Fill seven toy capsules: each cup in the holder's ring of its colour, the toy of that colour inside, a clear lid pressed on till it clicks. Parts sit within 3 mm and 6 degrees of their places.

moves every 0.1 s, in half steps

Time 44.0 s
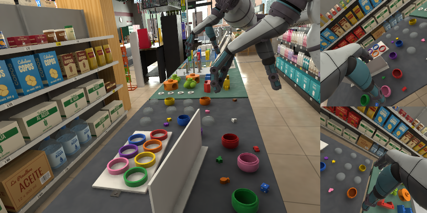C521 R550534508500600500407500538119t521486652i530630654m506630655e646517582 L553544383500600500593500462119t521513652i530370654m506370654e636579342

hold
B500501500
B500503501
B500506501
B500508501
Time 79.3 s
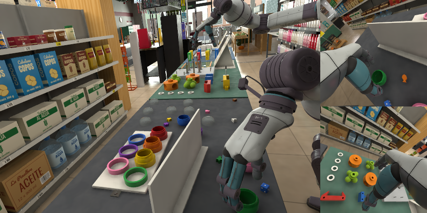C521 R568534590500600500420500560119t521486652i530630654m506630655e680517638 L536586338501600501579499562082t521494654i530391655m505391655e660577369

Le477530536
Le471532542
Le471530542
Le474526538
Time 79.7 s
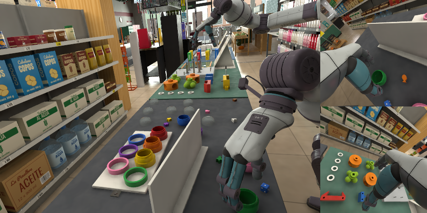C521 R568534590500600500420500560119t521486652i530630654m506630655e680516638 L535586338501600501579499562082t521494654i530391655m505391655e655583377

hold
hold
hold
L500526500498498501500t500502500m501501500
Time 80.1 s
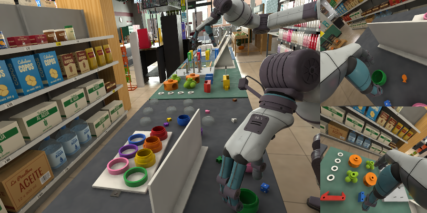C521 R568534590500600500420500560119t521486652i530630654m506630655e680517638 L535586338501600501579499562082t521494654i530391655m505391655e653585380

L500548500t500498500i500504500m501505500
L500552500t500495500i500507500m500508500
L497530499t500491500i500510500m500511500
L498514501t500492500i500511500m500511500
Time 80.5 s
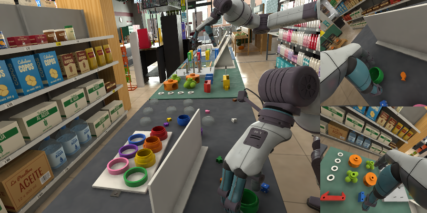C521 R568534590500600500420500560119t521486652i530630654m506630655e680517638 L535594338501600500578499562071t521490654i530398655m506398655e656588382

Lt500492500i500510500m500505500
Lt500492500i500505500m500505500
Lt500491500i500503500m500504500
L500494500t500499499i500504499m500503499
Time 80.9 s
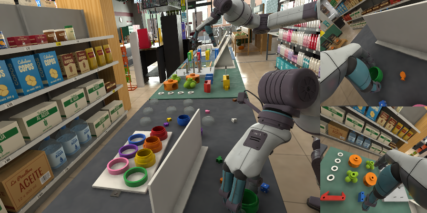C521 R568534590500600500420500560119t521486652i530630654m506630655e680517638 L535595338500600500578500562053t521480654i529407655m506406655e656588382

L500484500t501491498i500509498m500506499
L500466500t501487498i500514498m500507499
L498448501t501486498m500506499
L492424502500502500500t501486498i500512498m500505499
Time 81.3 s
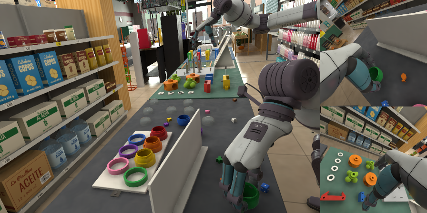C521 R568534590500600500420500560119t521486652i530630654m506630655e680517638 L535589339500600500578500562047t521479653i530411655m506412654e654586381

L487404505499506498500t501490499i500509499m500503500
L478394510499510498500t501493499i500507499m500502500
L468392516500514500500t501495500i500505500m500501500
L453398523500520500500t501497500
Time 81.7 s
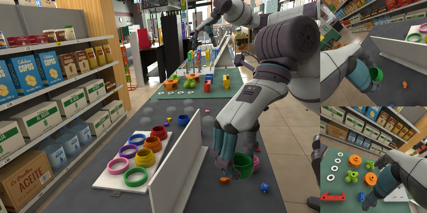C521 R568534590500600500420500560119t521486652i530630654m506630655e680517638 L531569340500600499582500557048t521480653i530411655m506412654e645577376

L441406530500526500500t501498500i500504500
L426422536500530500500t501498500m500500499
L417436541500534500500i500503499
L410454545500538500500t501498500
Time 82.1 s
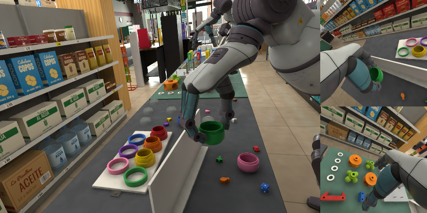C521 R568534590500600500420500560119t521486652i530630654m506630655e680517638 L517552348501600499592499539049t521481653i530411655m506412654e632563371

L407468547501540502500m500500501
L406484545501540502500t500498500
L406494545502540503500
L407508547502540503500
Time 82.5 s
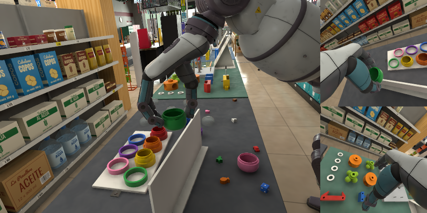C521 R568534590500600500420500560119t521486652i530630654m506630655e680516638 L498548357502600499599499512050t521482654i530411655m506412655e620550370

L407522547502538503500t500498500
L409542546501538502500i500502500
L414562543502536503500
L428584535502530503500
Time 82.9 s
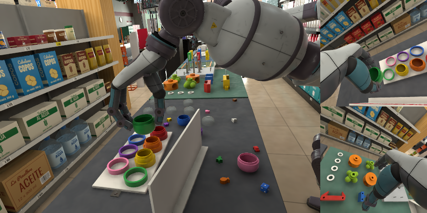C521 R568534590500600500420500560119t521486652i530630654m506630655e680516638 L480555366502600499599498486050t521482654i530411655m506412655e609538373

L443600529502522503500
L459606521502516503500
L474604515500510504500
L484594509499506503500
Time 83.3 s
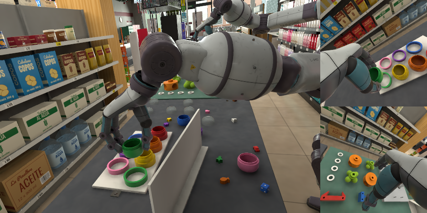C521 R568534590500600500420500560119t521486652i530630654m506630655e680517638 L472574370501600499596499473050t521482654i530411655m506412655e604541380

L491578505m500499500
L496554505
L501536502
L500518500
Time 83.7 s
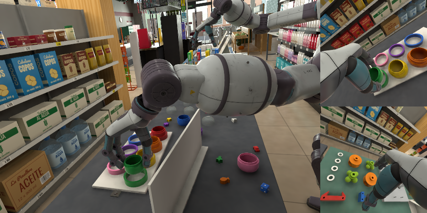C521 R568534590500600500420500560119t521486652i530630654m506630655e680517638 L471586371500600499596499472051t521482654i530411655m506411655e604545383

hold
hold
hold
L498512501501502502500
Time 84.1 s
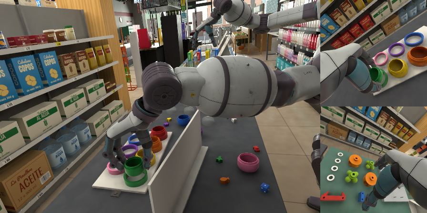C521 R568534590500600500420500560119t521486652i530630654m506630655e680517638 L470587371500600499596500472051t521482654i530411655m506411655e604545383

L498522501503502501500
L498528501
L499522498
L500518500
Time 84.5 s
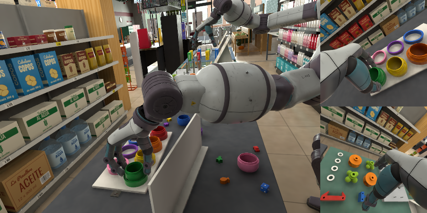C521 R568534590500600500420500560119t521486652i530630654m506630655e680517638 L470592371500600500596500471051t521482654i530411655m506411655e603547384

L500510500
hold
hold
hold
L500504500499500498500t500499500i500501500
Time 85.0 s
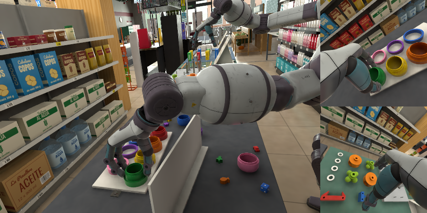C521 R568534590500600500420500560119t521486652i530630654m506630655e680517638 L470593371500600500596500471051t521482654i530411655m506411654e603547384

Lt501500500i500501500
Lt500501500i500499500m500499500
Lt500501500
L500500500t500501500i500498500m500498500
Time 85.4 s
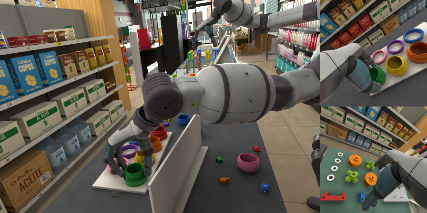C521 R568534590500600500420500560119t521486652i530630654m506630655e680517638 L470593371500600500596500471053t521483654i530410655m506411654e603547384

L500496500t500502500m500497501
L500488500t500505500i500495500m500493501
L500476500t500507499i500489499m500488500
L501460502t500508500i500486500m500487500
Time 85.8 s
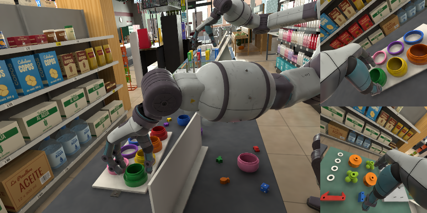C521 R568534590500600500420500560119t521486652i530630654m506630655e680517638 L470590371500600500596499471067t521489653i530402655m506401655e603546384

L503446501t500509500i500487500m500488500
L506426499500502500500i500491500m500492500
L513410499500504500500t500503500
L523398500500508500500t500499500
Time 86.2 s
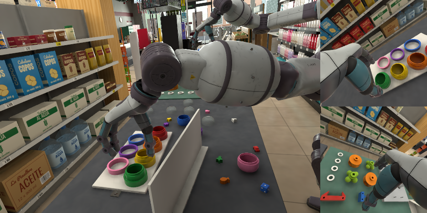C521 R568534590500600500420500560119t521486652i530630654m506630655e680517638 L472574371500600499595500470084t521496653i530391655m506391655e604542381

L538396501502514499500t500498500
L557406502502520499500t500498500
L574420501501526497500
L593448501501532497500
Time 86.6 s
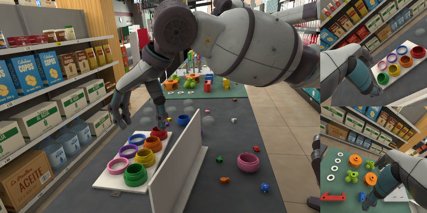C521 R568534590500600500420500560119t521486652i530630654m506630655e680517638 L484556371500600499590500456083t521494653i530391655m506391655e609539374

L605470502501536497500
L612490502501538497500
L612494502501538497500
L614498501502538496500
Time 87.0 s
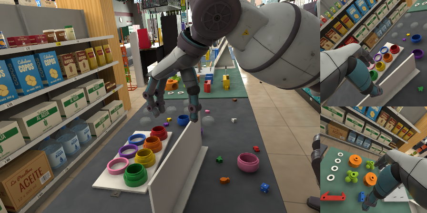C521 R568534590500600500420500560119t521486652i530630654m506630655e680517638 L506553372498600498576500435083t521494653i530391655m506391655e619549370

L615502503501540495500
L615508503501540495500
L612516502500538496500
L608530502501536495500
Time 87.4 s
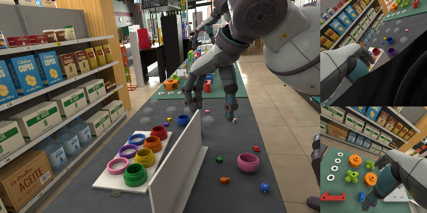C521 R568534590500600500420500560119t521486652i530630654m506630655e680517638 L529554372498600498556500417083t521494653i530391655m506391655e630559370

L603544503501536495500
L592564502502532496500e575532482
L577576502501528497500e597510460
L560586500501522497500e601488446
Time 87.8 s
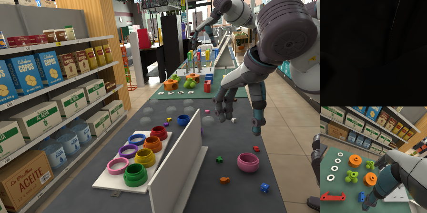C521 R568534590500600500420500560119t521486652i530630654m506630655e680517638 L547567372499600498537499407083t521494653i530391655m506391655e645566366

L543590498501514497500e592474447
L525586499502508496500e574466452
L513572499e549476469
L506554499503502501500e526494489
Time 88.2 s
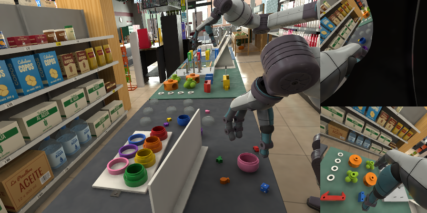C521 R568534590500600500420500560119t521486652i530630654m506630655e680517638 L552583372501600499532499405083t521494653i530391655m506391655e660560357

L502538499
L501518502
L501508502500500500500
L500500500
hold
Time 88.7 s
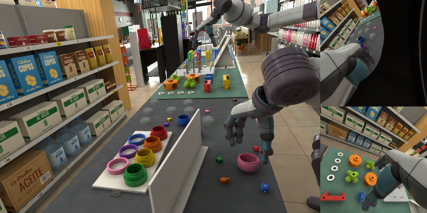C521 R568534590500600500420500560119t521486652i530630654m506630655e680516638 L552586372500600499532499405083t521494653i530391655m506391655e661562357

hold
L500500500500496500500
L500500500502492499500
L500500500502484499500
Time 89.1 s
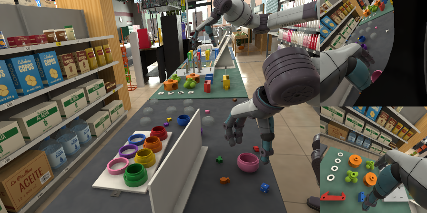C521 R568534590500600500420500560119t521486652i530630654m506630655e680516638 L552586372500600500535500406083t521494653i530391655m506391655e662562357

L499500498500476500500
L499500498500468500500
L500500500500464500500
L500498500500462500500
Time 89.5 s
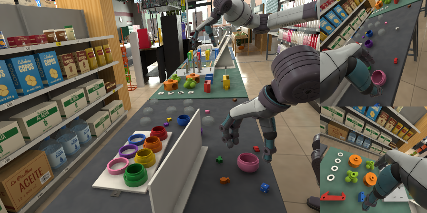C521 R568534590500600500420500560119t521486652i530630654m506630655e680516638 L552586372501600500555499417083t521494653i530391655m506391655e666565359

L500500500501462502500
L499500498501462502500
L500500500500462500500
L500498500498462501500
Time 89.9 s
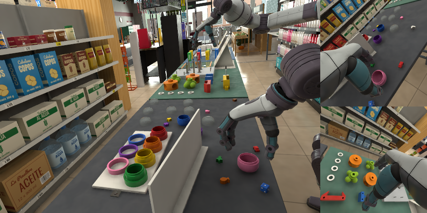C521 R568534590500600500420500560119t521486652i530630654m506630655e680516638 L551586372501600500576499435083t521494653i530391655m506391655e672569361

L500500500498462501500
L502500499500462500500
L500500500501462502500
L499500498501462502500
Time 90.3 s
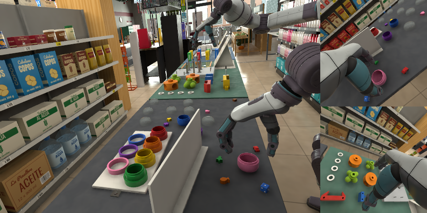C521 R568534590500600500420500560119t521486652i530630654m506630655e680516638 L552586372501600501591500458083t521494653i530391655m506391655e676573363

L497500499498462501500
L500500500500462500500
L500500500500462500500
L500498500500464500500
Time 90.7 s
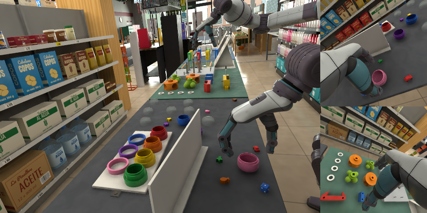C521 R568534590500600500420500560119t521486652i530630654m506630655e680516638 L551586372501600501599500483083t521494653i530391655m506391655e679576365

L500500500498466501500
L500500500498472501500
L500500500500478500500
L498498501500484500500
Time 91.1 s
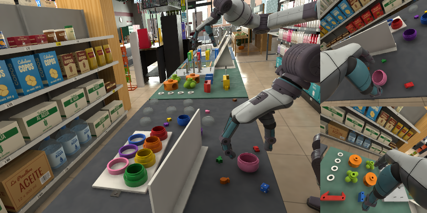C521 R568534590500600500420500560119t521486652i530630654m506630655e680516638 L551586372500600501600500502083t521494653i530391655m506391655e679579368

L500500500500488500500
hold
hold
hold
Le493512511
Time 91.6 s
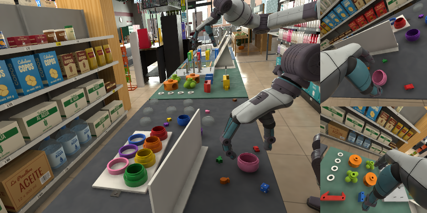C521 R568534590500600500420500560119t521486652i530630654m506630655e680516638 L551586372500600501600500506083t521494653i530391655m506391655e679580368

Le481534534
L500502500e469550555
Le462554561
Le460550562
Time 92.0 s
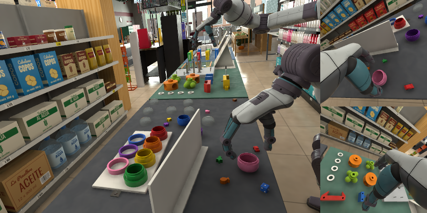C521 R568534590500600500420500560119t521486652i530630654m506630655e680516638 L551586372500600501600500506083t521494653i530391655m506391655e674588378

Le458544563
Le456540564
Le455536565
Le452534565
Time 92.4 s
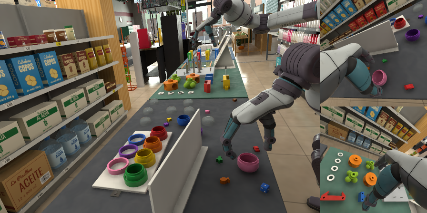C521 R568534590500600500420500560119t521486652i530630654m506630655e680517638 L551586372500600501600500506083t521494653i530391655m506391655e666597391

Le452528565
Le450524566
L500500500e450520566
Le449518564
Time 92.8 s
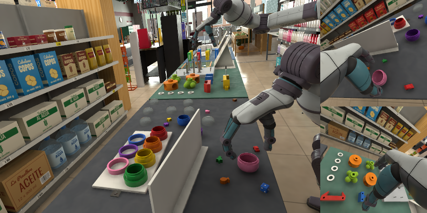C521 R568534590500600500420500560119t521486652i530630654m506630655e680516638 L551586372499600501600500506083t521494653i530391655m506391655e656602405

Le447514563
L500500500e447510563
Le447504563
Le447502563
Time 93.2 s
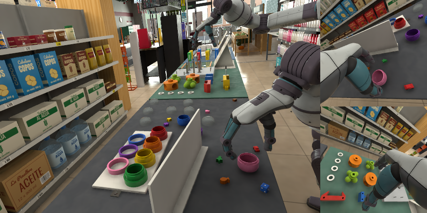C521 R568534590500600500420500560119t521486652i530630654m506630655e680517638 L551586372499600501600501506083t521494653i530391655m506391655e646605418

Le446498562
Le446494559
L500500500e446490559
Le446488559
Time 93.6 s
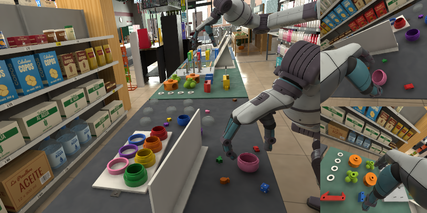C521 R568534590500600500420500560119t521486652i530630654m506630655e680516638 L551586372499600501600501506083t521494653i530391655m506391655e635604431

Le445484557
L499500503e447480556
Le448476553
Le448474553
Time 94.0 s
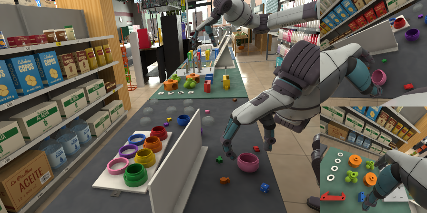C521 R568534590500600500420500560119t521486652i530630654m506630655e680516638 L551586372499600501600501506083t521494653i530391655m506391655e624600443

Le446470550
Le447468549
Le448464546
Le450462545
